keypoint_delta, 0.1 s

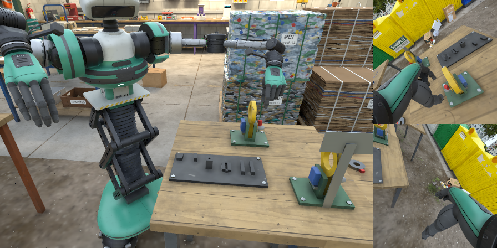R -340 236 502, 0 100 0, 62 0 -79, 96, tips 15 -12 123, 21 106 124, 4 106 125, -13 107 122, -28 104 102. L 303 368 831, -9 100 0, 11 1 99, 29, tips 15 -17 125, 16 -78 126, 7 -44 72, -10 -40 62, -21 -39 58. Base. Camera 537, -1 49 87, 100 1 0

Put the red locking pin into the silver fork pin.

R500499501500501499500501499 L495463522514501503512501494t500500500i500500500m500501502r500501503l500500502 B500500500
